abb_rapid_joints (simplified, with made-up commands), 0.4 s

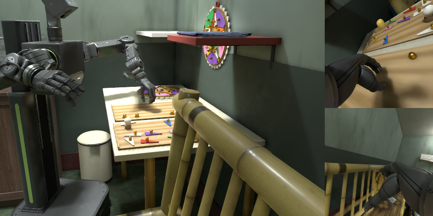R joints 114 125 -96 122 53 -38 60, 390 -576 258, 72 1 -69, 53 -65 54, 81, tips 13 -10 103, 18 89 104, 3 90 105, -11 90 102, -24 88 86. L joints 103 52 -116 128 53 -51 63, 458 118 64, 0 0 -100, -88 48 0, 31, tips 13 -18 105, 20 -61 106, 5 -61 106, -8 -34 55, -18 -33 50. Torso joints 573. Base. Camera 694 -1237 437, -11 95 -29, 99 12 1
T_ROB_R: MoveAbsJ [114.5,125.0,-95.6,121.7,53.1,-38.1,60.4], v10, fine, tool0;
T_ROB_R: g_MoveTo 80.6;
T_ROB_R: Set_thumb [12.5,-10.4,103.3];
T_ROB_R: Set_index [17.7,89.0,104.3];
T_ROB_R: Set_middle [3.3,89.7,105.3];
T_ROB_R: Set_ring [-10.5,90.0,102.2];
T_ROB_R: Set_little [-23.7,87.9,85.7];
T_ROB_L: MoveAbsJ [103.0,52.2,-115.7,128.3,52.6,-50.9,63.1], v10, fine, tool0;
T_ROB_L: g_MoveTo 31.0;
T_ROB_L: Set_thumb [12.8,-17.6,104.6];
T_ROB_L: Set_index [19.9,-61.2,106.0];
T_ROB_L: Set_middle [4.8,-61.1,105.6];
T_ROB_L: Set_ring [-8.3,-33.8,55.4];
T_ROB_L: Set_little [-17.7,-33.2,50.2];
Set_torso [572.5];
Set_base [0.0,0.0,0.0];

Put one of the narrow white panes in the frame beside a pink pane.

T_ROB_R: MoveAbsJ [114.5,125.2,-96.0,121.7,52.8,-37.7,60.5], v10, fine, tool0;
T_ROB_R: Set_index [17.8,89.0,104.3];
T_ROB_R: Set_middle [3.3,89.6,105.3];
T_ROB_R: Set_ring [-10.6,89.9,102.2];
T_ROB_L: MoveAbsJ [98.6,25.6,-109.3,126.6,47.8,-64.6,85.8], v300, fine, tool0;
T_ROB_L: g_MoveTo 31.2;
T_ROB_L: Set_thumb [13.0,-17.6,104.6];
T_ROB_L: Set_index [19.9,-61.3,106.0];
T_ROB_L: Set_middle [4.8,-61.1,105.5];
T_ROB_L: Set_ring [-8.3,-33.7,55.3];
T_ROB_L: Set_little [-17.5,-33.2,50.3];
Set_torso [574.7];
